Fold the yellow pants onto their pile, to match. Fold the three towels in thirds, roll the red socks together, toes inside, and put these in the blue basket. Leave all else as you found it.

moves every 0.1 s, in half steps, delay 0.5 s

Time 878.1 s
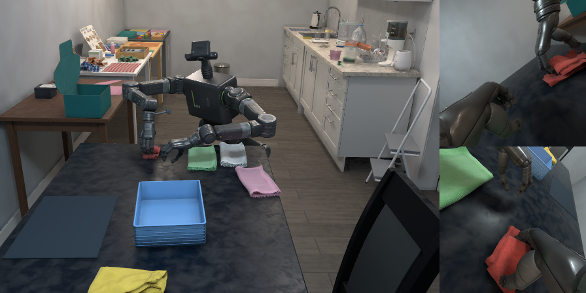C522 R418711769499597522503522403070t515504625i521589626m504589625r488590622l473592608e379657851 L444706724455589494588545511030t515476624i521431625m504431625r488431622l472429609e561671752

R501500468t501507500i500498500m500498500r500494500l500495501
R501500468500500500500t500501500i500501500m500499500r500497500l500498501
R501498468t500499500i500501500m500501500r500502500l499502499
R501498466502500500500l499506498
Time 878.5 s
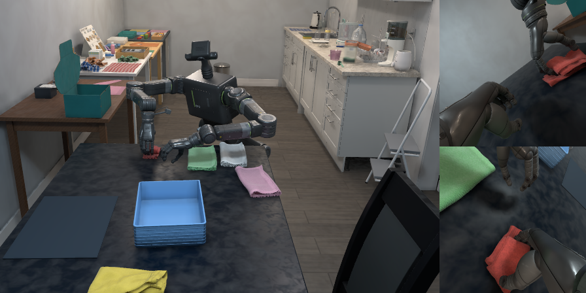C522 R418709767499591541502541409071t515504625i521590626m504590625r487591622l473592608e387655842 L444706723455589494588545511030t515476624i521431625m504431625r488431622l472429609e561671752

R501498466
R501494472498500500500t500501500m501500500r500496500l500500499
R499482480494500501500t500506500i500499500m500498500r500494500l499497500
R498472486492500501500t500501500r500499500l499501500
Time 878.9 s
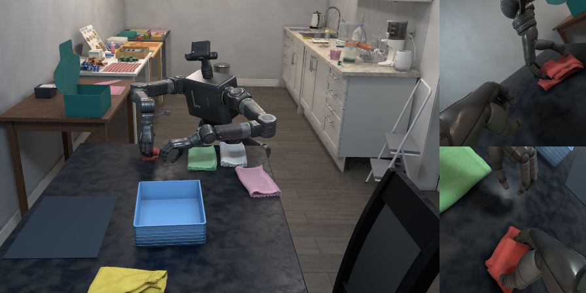C522 R418709760499590544502544410065t515508625i521587626m504588625r488586622l473585610e393655836 L444706724455589494588545511030t515476624i521431625m504431625r488431622l472429609e561671752

R500466488492500501500t500504500i500496500m500495500r500498500l499501499
R500468490492500499500t500504500m500495500r500496500
R502466490492500499500t500504500i500496500m500495500
R501474492t500504500i500496500m500496500l500498499
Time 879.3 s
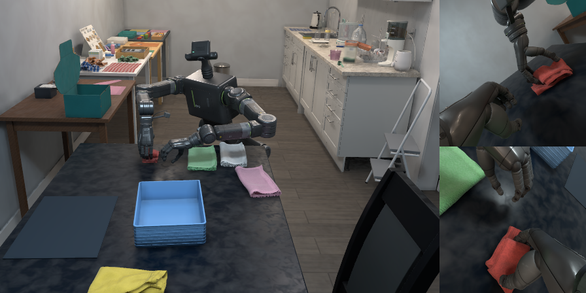C522 R419709753499589545503545411068t515505625i521588626m504588625r487589622l473587610e401655830 L444706723455589495588545511030t515476624i521431625m504431625r488431622l472429609e561671752

R500484498i500499500m500499500r500496500l500495500
Rt500507500i500497500m500498500r500496499l500494500
Rt500500499i500499500m500499500r500499499l500498500
Rt500504500i500496500m500498500r500496500l500496500
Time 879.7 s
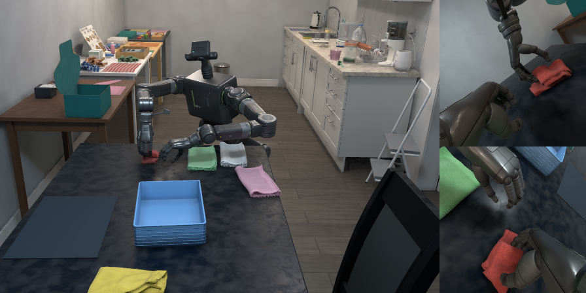C522 R418703750499592540503540408060t515509625i521585626m504584625r488584622l473585610e403653830 L444706724455589494588545511030t515476624i521431625m504431625r488431622l472429609e561671752

Rt500497500i500499500m500501500r500503500l500503500
Rm500501500
Ri500501500m500501500
Rt500499500
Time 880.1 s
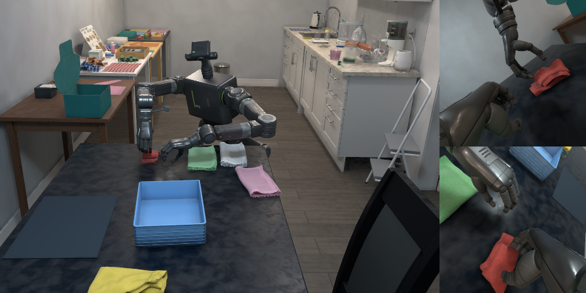C522 R418700748499592538503538408052t515514625i521582626m504581625r488579622l473581609e403652829 L444706723455589495588545511030t515476624i521431625m504431625r488431622l472429609e561671752

R500502500498500502500t500501500i500499500m500499500r500499500l500499500
R501510496498498502500i500499500l500499500
R503516494498496500500t500503500r500498500l500498500
R503518494498496500500t500507499i500496499m500498499
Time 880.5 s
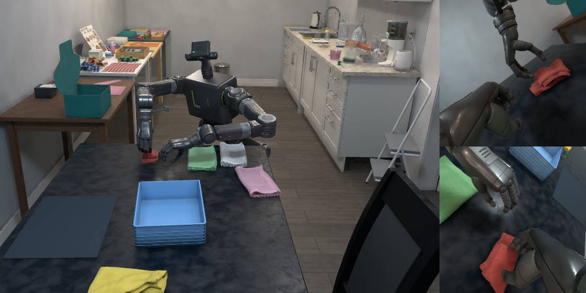C522 R418700748499592538503538408051t515514625i521579626m504580625r488580621l472582609e403652829 L444706724455589495588545511030t515476624i521431625m504431625r488431622l472429609e561671752

R501516494t500501500i500499500m500499500r500498500l500498500
R499516494498498500500t500505500i500496500m500498500e513504492
R501516496496498499500t500501500i500498500r500498500
R500516500490498500500i500499500m500499500r500497500l500498500
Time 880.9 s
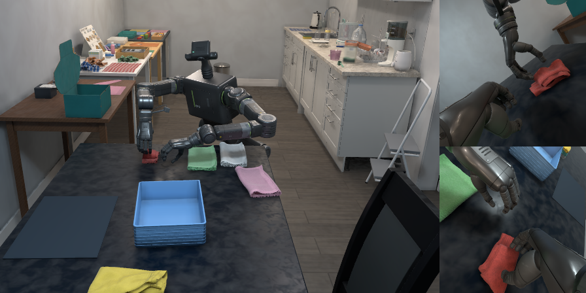C522 R418702747498593537503537407050t515514625i521579626m504580625r488580621l472581609e404652829 L444706724455589494588545511030t515476624i521431625m504431625r488431622l472429609e561671752

R499516504488500500500t500506499i500497499m500498500r500496500l500496500
R499516506486500500500t500501500i500498500m500495500
R501514506486500498500t500502500i500496500r500496500l500496500
R501508506486500500500t500498500i500501500m500499500l500497500
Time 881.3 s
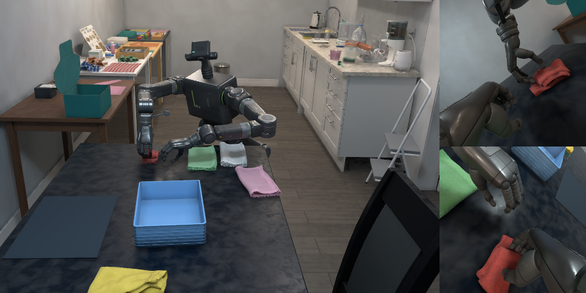C522 R419706746498593537505537407044t515519624i521576626m504578625r488578621l472580609e405654828 L444706724455589495588545511030t515476624i521431625m504431625r488431622l472429609e561671752

R499504506486500500500t500505500i500498500m500500499r500496500l500496500
R499502506486500500500t500511498i500495499m500499499r500496500l500496500
R499502506490500498500t501514497i500493499m500497499
R501500504498500498500t501512497i500494499m500496500r500498500l500498500
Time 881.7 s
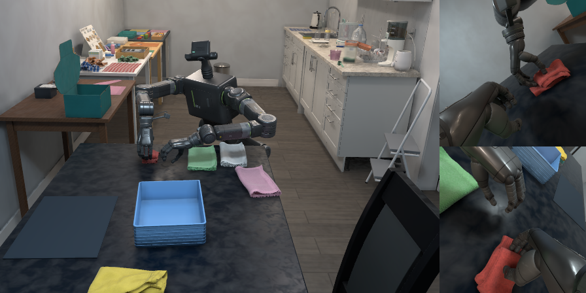C522 R419709745497596529506529404037t515522624i521573625m504575625r488574621l472576609e400656831 L444706724455589494588545511030t515476624i521431625m504431625r488431622l472429609e561671752

R502498502504500499500i500496499r500498500l500498500
R502498502508500501500t500504499i500496499m500497500r500497500l500497500
R500498502508500501500t500503500m500497500r500497500l500497500
R500498502508500501500i500497500
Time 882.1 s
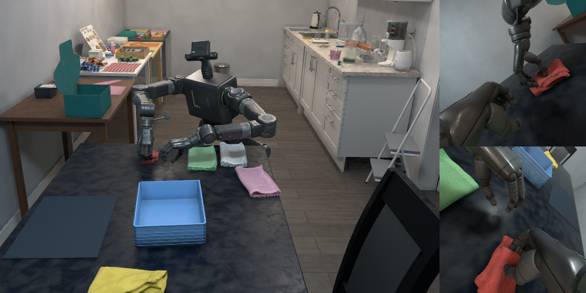C522 R419711746498598519506519402028t515528623i521569625m504573624r488569621l472571609e395658835 L444706724455589495588545511030t515476624i521431625m504431625r488431622l472429609e561671752

R500498502508500499500t500503500m500498500r500498500l500498500
R499498504508500499500t500503500i500497500m500498500r500498500l500498500
R501498504506500501500t500504499i500497500m500497500r500497500l500497500
R500498502506500501500t500504499i500496500m500497500
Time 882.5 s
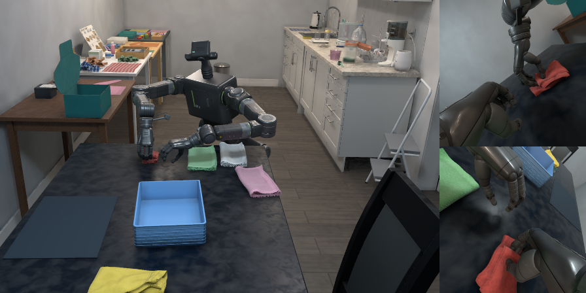C522 R419711746498597522506523403015t516537621i521564624m504569624r488566621l472568609e395658834 L444706723455589495588545511030t515476624i521431625m504431625r488431622l472429609e561671752

R500498502506500501500t500504499m500497500r500497500l500497500
R502498502508500501500t500504499i500496499
R499498504508500501500t500504499m500498500r500498500l500498500
R502498502508500499500t500505499i500496499m500498500r500498500l500498500
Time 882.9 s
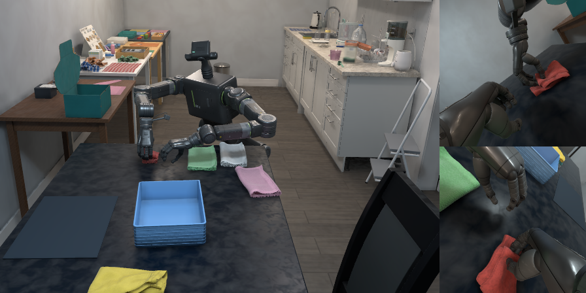C522 R419711746498596528506528404010t516539621i521562624m504566624r488564621l472566609e398658832 L444706723455589495588545511030t515476624i521431625m504431625r488431622l472429609e561671752

hold
R502498502502500500500i500496499
R499498504t500505498i500495499m500498499r500498500l501498500
Rt500506498
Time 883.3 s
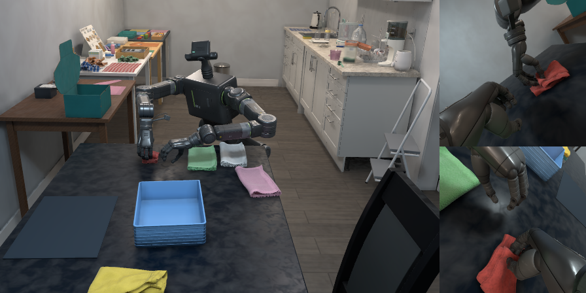C522 R419711746497595533505533406006t516540621i521560624m504563624r488561621l472563609e401657830 L444706724455589495588545511030t515476624i521431625m504431625r488431622l472429609e561671752

hold
Rm500498500
Ri499495498
hold
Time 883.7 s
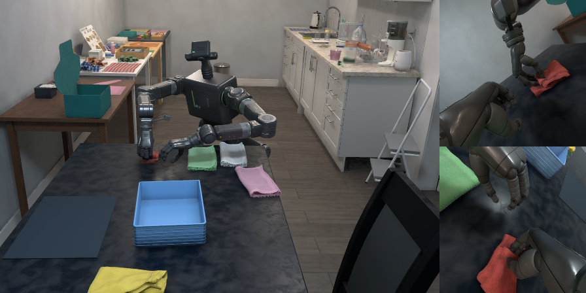C522 R419711746498593536506536407005t516541622i521560624m504562624r488559621l472561609e404657829 L444706723455589495588545511030t515476624i521431625m504431625r488431622l472429609e561671752

Ri500494498m500498499r500499500l500499500
hold
hold
Rm500498500
hold
hold
Rt501507498
hold
hold
Rr500499500
Rm500498499
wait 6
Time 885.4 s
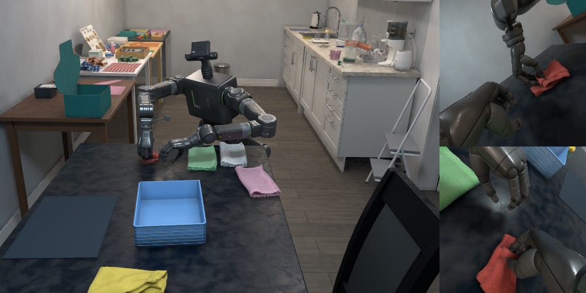C522 R419711746497593536505536407004t516541622i521559624m504560624r488556621l473558609e404657829 L444706724455589495588545511030t515476624i521431625m504431625r488431622l472429609e561671752

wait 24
R499488506504500501500
R498478510510500500500
R498470512512502500500
R499470516512504500500
R498474526512510500500
R496478538512516500500
R493480543512518500500
R495480544512520498500
R495480544512520498500e477484515
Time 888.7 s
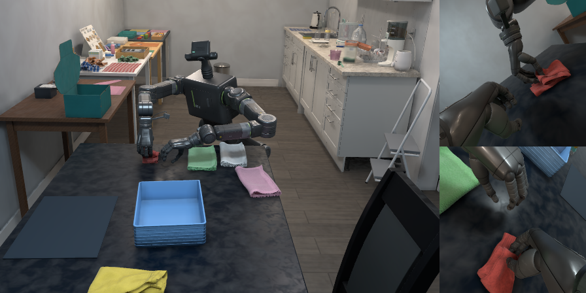C522 R419708747498591541505541409004t516541622i521559624m504560624r488556621l473558609e406655827 L444706723455589495588545511030t515476624i521431625m504431625r488431622l472429609e561671752

R497482544512520500500e477484517
R497488542510520500500e477490517
R500496538509520497500
R502500537509520495500
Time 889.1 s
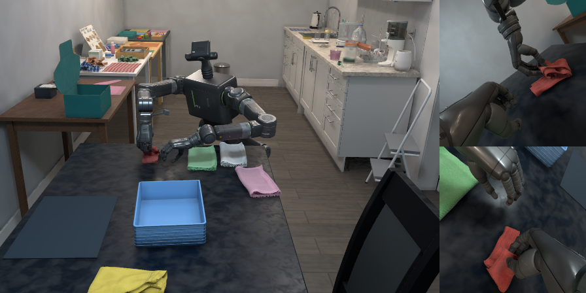C522 R418704753502588548497548412004t516541622i521559624m504560624r488556621l473558609e404653829 L444706724455589495588545511030t515476624i521431625m504431625r488431622l472429609e561671752

R504502535509520495500
R502502535509520497500
R502502535509518497500
R502502537509520497500
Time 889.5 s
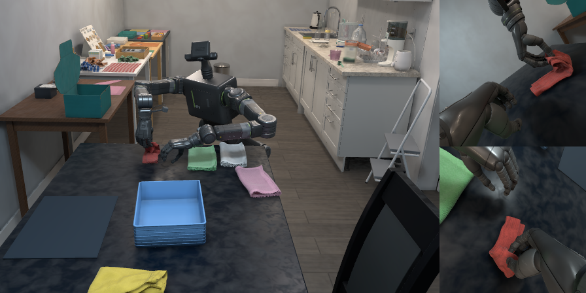C522 R418701762509584554485555418004t516541622i521559624m504560624r488556621l473558609e398650833 L444706724455589495588545511030t515476624i521431625m504431625r488431622l472429609e561671752

R502500535509518497500
R502500525506512499500
hold
Rl500499500
